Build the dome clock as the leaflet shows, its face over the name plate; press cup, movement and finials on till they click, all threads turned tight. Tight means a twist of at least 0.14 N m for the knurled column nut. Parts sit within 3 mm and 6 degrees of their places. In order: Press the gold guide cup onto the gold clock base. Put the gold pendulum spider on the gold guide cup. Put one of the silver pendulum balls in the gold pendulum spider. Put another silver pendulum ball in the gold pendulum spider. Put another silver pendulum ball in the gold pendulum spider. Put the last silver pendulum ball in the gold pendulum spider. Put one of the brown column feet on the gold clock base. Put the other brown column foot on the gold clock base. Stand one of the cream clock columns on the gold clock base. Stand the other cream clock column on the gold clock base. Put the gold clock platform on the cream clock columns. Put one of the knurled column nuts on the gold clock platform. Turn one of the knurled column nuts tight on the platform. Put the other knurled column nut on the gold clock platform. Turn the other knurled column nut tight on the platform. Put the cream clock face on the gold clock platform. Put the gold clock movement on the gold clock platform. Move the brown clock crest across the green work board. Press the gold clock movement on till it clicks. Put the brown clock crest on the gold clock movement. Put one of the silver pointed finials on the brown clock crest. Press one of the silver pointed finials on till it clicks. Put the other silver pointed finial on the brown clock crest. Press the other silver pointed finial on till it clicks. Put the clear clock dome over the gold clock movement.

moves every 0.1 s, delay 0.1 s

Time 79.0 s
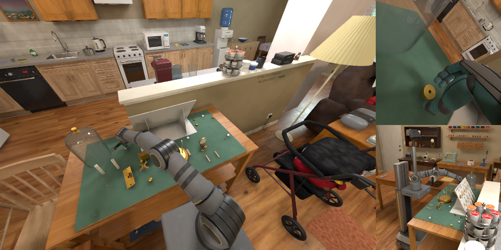C543 R400667376500600500434500575039t513514605i518565605m503564605e481597314

R500508502t500501500i500499500m500499500
Rt500504500i500497500m500498500
Rt500499500i500500501
Rt500502500i500498500m500498500
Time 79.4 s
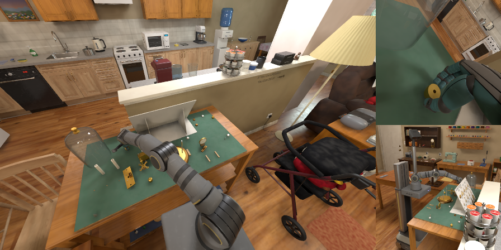C543 R399670377500600500434500575032t513518604i518562605m503562605e480600315

Rt500504500i500495500m500495500
Ri500494500
Rt500504500i500494500m500495500
Rt500499500i500499500m500495500
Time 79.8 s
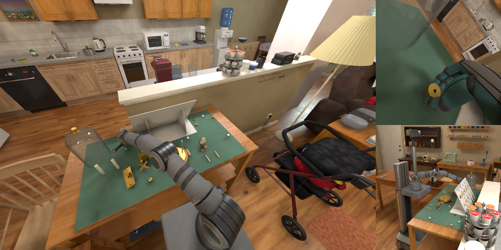C543 R399670377500600500434500575024t513521605i518558606m504557605e480600315

Ri500500499m500495500
Rt500504499i500496499m500500499
Rt501510498i500493498m500500499
R501498500t500508499i500495500m500501500
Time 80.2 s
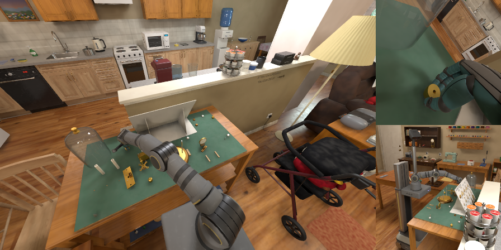C543 R399670377500600500434500575024t513520605i518556605m503555605e480600315

R502491500i500495499
R504480499m500499500
R513465498500499500500i499494498m500498499
R524453495t501507499e524451499
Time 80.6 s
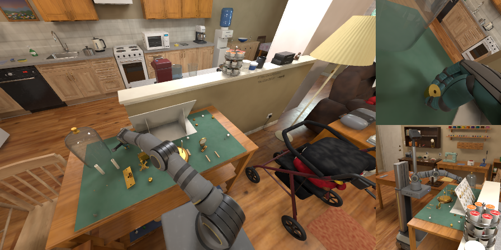C543 R400667376500600500434500575023t512521605i518556606m503556606e480599315

R537446493
R547445490500499500500t502508498
R554448488499498499500t502509498i500494499
R559451487499498499500
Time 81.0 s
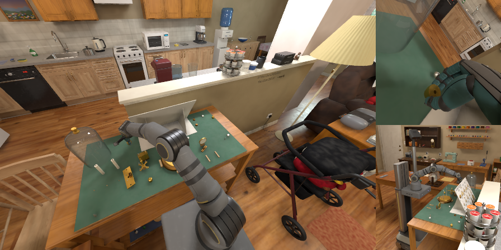C543 R410651374499600500433499575022t513521605i518556605m503556605e489582313

R562455487499498499500t501509498m500498499
R564458487499498499500i499493498
R566463486
R568468486499498499500
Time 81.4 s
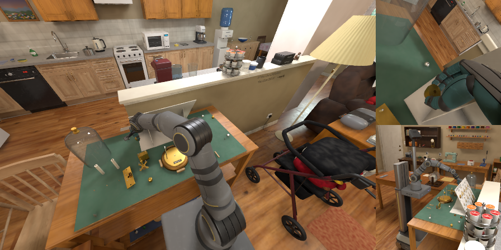C543 R429637371500600500432500573022t513521605i518556606m503556605e504565308

R571474485499498499500
R572480485
R574488485499498499500
R573497485499498499500
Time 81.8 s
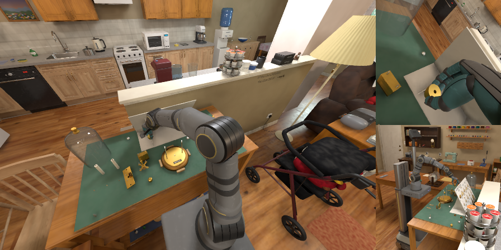C543 R450629366500600500431500572022t513521605i517556606m503556605e518555297

R570512486498498499500
R563526487
R552543490
R540555492499499499500
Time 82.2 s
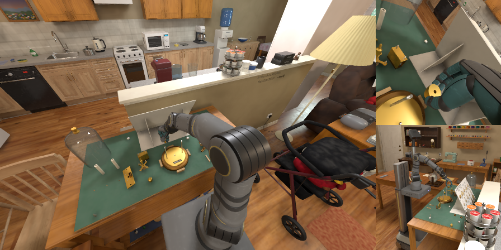C543 R471633362501600499429501571022t513521605i517556606m503556605e524551285

R528562495
R518562497
R510551498
R504538499
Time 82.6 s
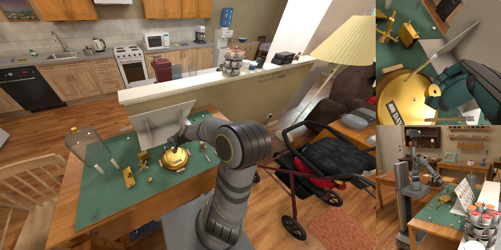C543 R480652360501600498429502570022t513521605i517556606m503556605e528552291

R502521500
R500510500
Rt500509498i500493498
R500501500
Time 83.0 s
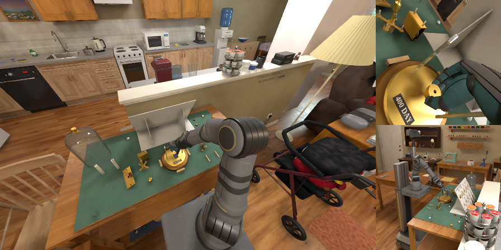C543 R481659360502600498429503570022t513521605i517556606m503556605e532555299

hold
hold
R500501500500500501500
R499502499501500502500
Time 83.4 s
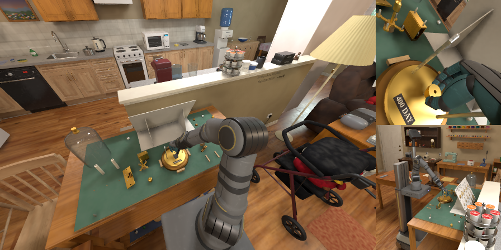C543 R481659360502600498429503570022t512521605i518556605m503556605e532556299

R499503499501500503500
R499503499
R500503500
R500503501
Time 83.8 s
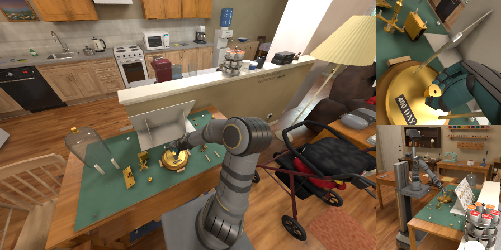C543 R480660359499600499429500570022t512521605i518556605m503556605e535557301

R500503501
R500503501
R500503500
R500503500
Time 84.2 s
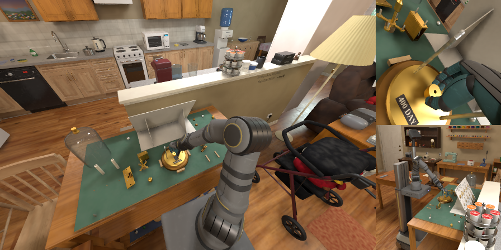C543 R480661359499600499429500570022t512521605i518556605m503556605e536557302

hold
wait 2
R501501501t501515496i499489497m501496499
R501502501t502523492i499484494m501494498
R501504501t503524491i499483494m500493498
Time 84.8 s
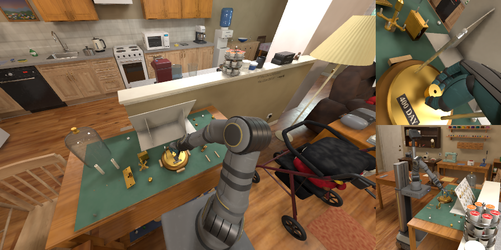C543 R480662359499600499429500570021t512522605i518555605m504556605e536558303

R500506501t503524491i499482494
R500507501m500493498
R501508501
R501509501
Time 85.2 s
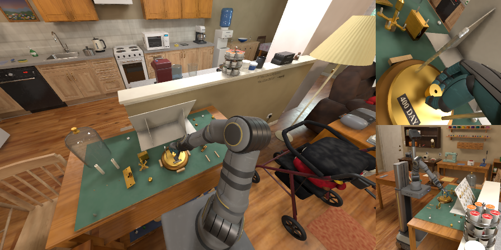C543 R480662360499600499428500570020t512522604i517555605m503555605e536558304

R501509501
R501508501500500500500
hold
R501504501
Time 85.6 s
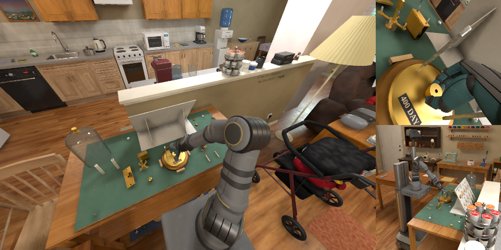C543 R480663360499600500428499570020t513522604i517555605m503555605e537559305

R501501501
hold
R501497501
hold
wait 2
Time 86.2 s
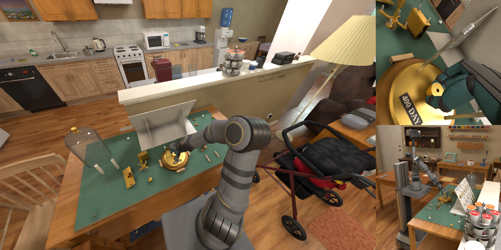C543 R481664359499600499428500570019t513523604i517554605m503554605e538559304

hold
Rt501518495i500487496m501495498
Rt500506499i500496499m500498499
R500498501500501500500t500499500i500501500m500501500
Rt500499500i499501500m500501500
R500497501500500500500t500499500i499502500m500502500
R500489500t500499500i500502500m500502500
R500478500t500496500i500506500m500506500
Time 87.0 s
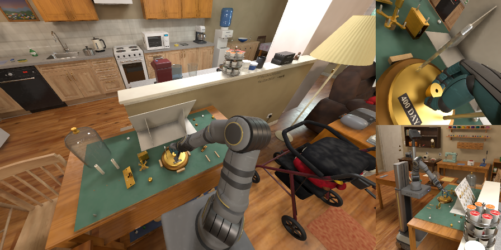C543 R480663359499600500429500570024t513520605i517557606m503556605e537559304

R500461500t500495499
R500447500t500496500
R499436500t500499500
R494434498t500504500i500495499m500497500
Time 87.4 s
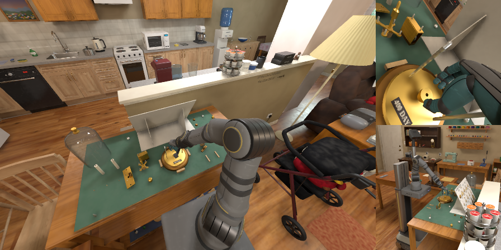C543 R480654359499600500429499570034t513516604i517562606m503562605e533554295

R482441493t500504500i500496499m500499500
R467452488t500511498i500492498m500497499
R451467482t500503500i500498500m500498500
R440480479499500499500t500507499i500496500m500497500
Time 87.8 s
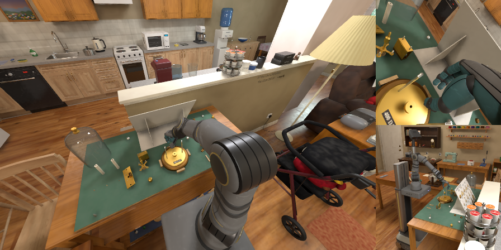C543 R476635358499600500429499570026t513520604i517558605m503560605e523550279

R433490477t500498501i501502501m500499501
R430495476t500504500i500497500m500498500
R430502476501500501500t500497501i500502500m501500500
R433510478m501500500
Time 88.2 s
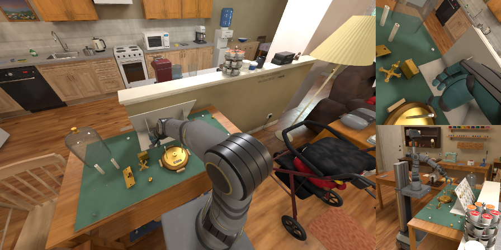C543 R457630351501600499428502570021t513524604i518556605m503558605e522550280

R446525482m500501500
R460537487
R478541493
R490538496
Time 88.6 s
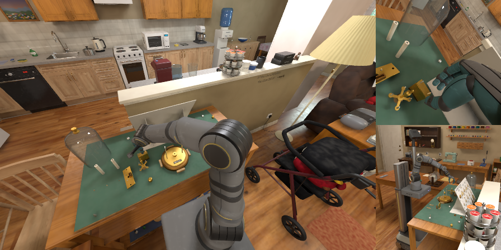C543 R439635344500600500428500570024t513522605i517557605m504558605e519553292

R498526499
R500514500500500500500
hold
hold
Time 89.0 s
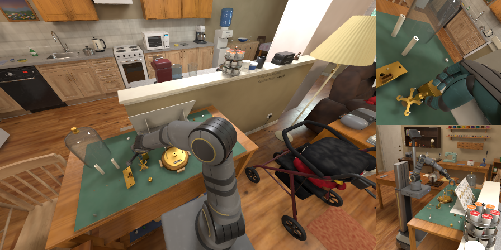C543 R436645343500600500428500570024t513521605i517557605m503558605e515555296

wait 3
R501506500
R501514500
R500523500
R500526500t500503500i500499500m500497500
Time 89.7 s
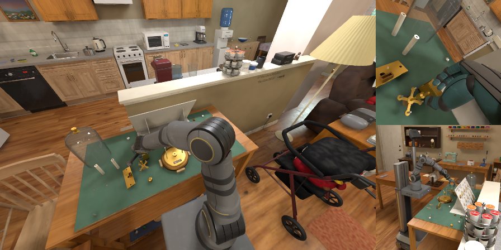C543 R436647343500600500429500570024t513521605i517557605m503558605e514555296

R500524500i501500500m500499500
R501518500t500507499i500497500m500498500
R501511500t500501500m500498500
Rt500503499i500499500
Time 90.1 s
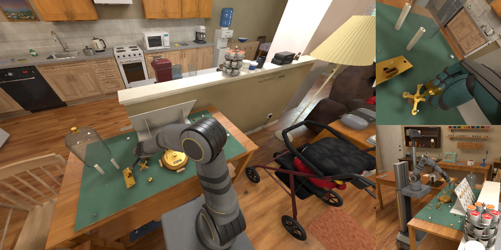C543 R436654343500600500428500570019t513525604i518557605m503556605e509557298

Rt500498500i500499500
Rt500502500
Rt500505499i500496499m500498499
Rt500503500i500497500m500495500
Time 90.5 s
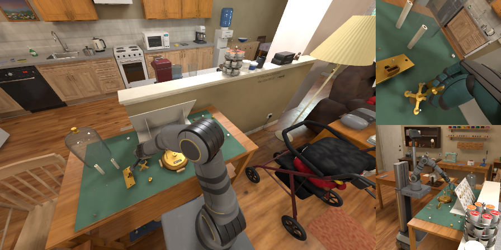C543 R436656343500600500428500570016t513526604i518554605m504555605e509557298

Rt500503500i500497500
Ri500498501m500496501
Rt500499500i500496500m500495500
Rt500498500i500501500m500495500
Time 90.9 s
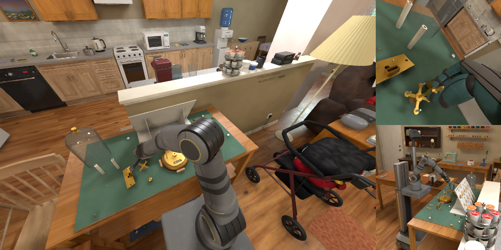C543 R436656343500600500428500570009t513529604i518552605m504549606e508557298

Rm500494500
Ri500499500m500499500
Rt500505499i500495499m500499499
R501499500t500504499i500496499m500501499
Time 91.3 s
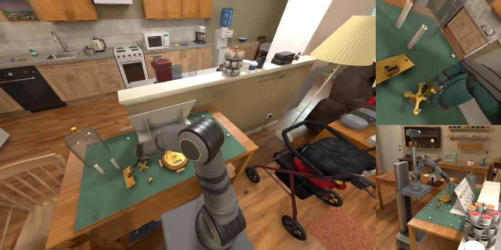C543 R436656343500600500428500570008t513527604i518551605m503545606e509557298

R501493500i500497499m500500499
R501485501
R501474501
R503464502
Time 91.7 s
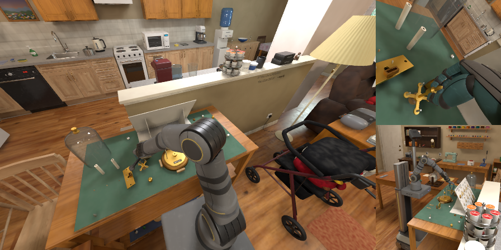C543 R436653343500600500429500570007t513528604i518550605m504545604e510557297

R508451504
R515441506
R524436509t501504499i499496499
R532437511t501505499m500499500
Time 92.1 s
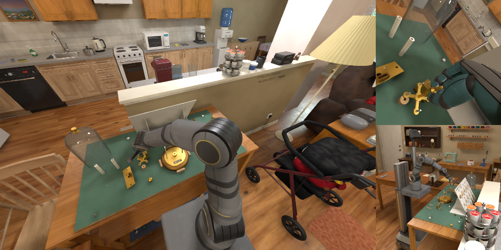C543 R439638345500600500429500570007t513528604i518550605m504545604e517554294

R540444513i500495499
R545450515499500499500t501507498i500494498
R550457518
R554462520500500500500m500499499
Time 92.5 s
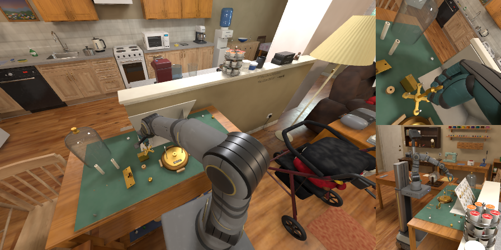C543 R451621349501600500429501570006t513529604i518550605m503544605e521550279

R558471522
R560482522
R555502520
R548522518
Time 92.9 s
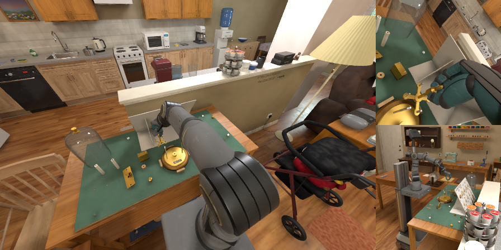C543 R468612355500600500429500570005t513529604i518550605m503544604e518550268

R537543514
R527557510
R517563506
R510562503
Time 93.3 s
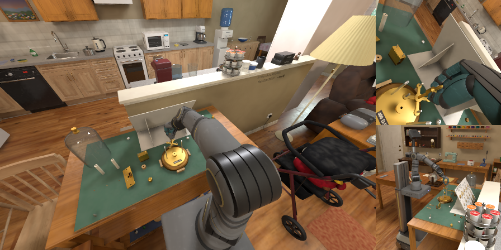C543 R479625359500600500429500570005t512529604i518550605m503544604e521550272

R505551502500500500500
R502537501
R501522500
Rt502505499m500501501
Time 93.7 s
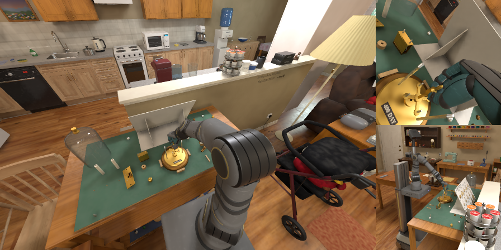C543 R481641360500600500429500570005t512529604i518550605m503544604e525550282

Rt502504499
Ri499495499
Rt502503499i499496499
hold
